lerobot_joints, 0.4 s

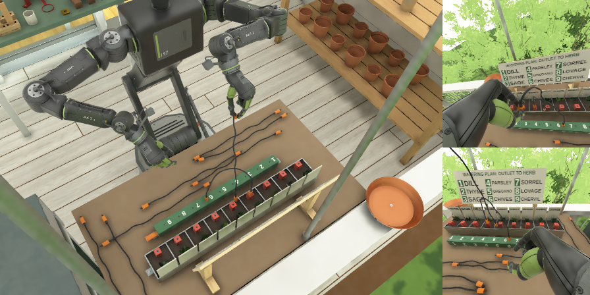R joints 75 80 -88 126 52 -35 89, 460 -230 989, 15 60 -79, 97 -22 1, 15, tips 15 26 124, 15 67 126, 6 44 74, -10 40 66, -21 39 60. L joints 108 16 -79 92 63 -93 103, 548 -19 1207, 20 -31 -93, -91 -40 -7, 1, tips 18 -35 124, 16 -58 125, 7 -45 62, -11 -43 55, -22 -42 51. Torso joints 442. Base. Camera 1137 -503 2206, -43 31 -85, 55 83 3
{"right_j1.pos": 75.3, "right_j2.pos": 80.2, "right_j3.pos": -88.1, "right_j4.pos": 126.0, "right_j5.pos": 51.8, "right_j6.pos": -35.2, "right_j7.pos": 88.8, "right_grip.pos": 15, "right_thumb_x.pos": 14.6, "right_thumb_y.pos": 26.0, "right_thumb_z.pos": 124.3, "right_index_x.pos": 14.9, "right_index_y.pos": 67.3, "right_index_z.pos": 125.7, "right_middle_x.pos": 6.3, "right_middle_y.pos": 43.8, "right_middle_z.pos": 74.5, "right_ring_x.pos": -9.9, "right_ring_y.pos": 40.3, "right_ring_z.pos": 66.1, "right_little_x.pos": -21.2, "right_little_y.pos": 38.8, "right_little_z.pos": 59.5, "left_j1.pos": 107.5, "left_j2.pos": 16.0, "left_j3.pos": -79.2, "left_j4.pos": 91.7, "left_j5.pos": 63.2, "left_j6.pos": -92.6, "left_j7.pos": 102.6, "left_grip.pos": 2, "left_thumb_x.pos": 17.9, "left_thumb_y.pos": -35.0, "left_thumb_z.pos": 124.2, "left_index_x.pos": 16.1, "left_index_y.pos": -57.6, "left_index_z.pos": 125.0, "left_middle_x.pos": 6.8, "left_middle_y.pos": -45.3, "left_middle_z.pos": 62.4, "left_ring_x.pos": -10.5, "left_ring_y.pos": -43.2, "left_ring_z.pos": 55.4, "left_little_x.pos": -22.5, "left_little_y.pos": -41.5, "left_little_z.pos": 50.8, "t1.pos": 441.8, "forward.pos": 0.0, "left.pos": 0.0, "turn_left.pos": 0.0}

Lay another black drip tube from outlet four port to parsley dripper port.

{"right_j1.pos": 68.6, "right_j2.pos": 74.6, "right_j3.pos": -88.5, "right_j4.pos": 135.8, "right_j5.pos": 29.1, "right_j6.pos": -45.0, "right_j7.pos": 111.1, "right_grip.pos": 15, "right_thumb_x.pos": 14.6, "right_thumb_y.pos": 26.1, "right_thumb_z.pos": 124.3, "right_index_x.pos": 14.7, "right_index_y.pos": 67.2, "right_index_z.pos": 125.7, "right_middle_x.pos": 6.3, "right_middle_y.pos": 43.8, "right_middle_z.pos": 74.5, "right_ring_x.pos": -9.9, "right_ring_y.pos": 40.3, "right_ring_z.pos": 65.8, "right_little_x.pos": -20.8, "right_little_y.pos": 38.9, "right_little_z.pos": 58.9, "left_j1.pos": 118.8, "left_j2.pos": 14.8, "left_j3.pos": -76.0, "left_j4.pos": 86.1, "left_j5.pos": 75.1, "left_j6.pos": -102.1, "left_j7.pos": 85.4, "left_grip.pos": 1, "left_thumb_x.pos": 17.1, "left_thumb_y.pos": -47.0, "left_thumb_z.pos": 120.2, "left_index_x.pos": 18.1, "left_index_y.pos": -45.4, "left_index_z.pos": 120.7, "left_middle_x.pos": 6.7, "left_middle_y.pos": -45.3, "left_middle_z.pos": 61.8, "left_ring_x.pos": -10.6, "left_ring_y.pos": -43.4, "left_ring_z.pos": 54.9, "left_little_x.pos": -21.5, "left_little_y.pos": -42.0, "left_little_z.pos": 50.4, "t1.pos": 441.6, "forward.pos": -0.1, "left.pos": -0.1, "turn_left.pos": 0.0}
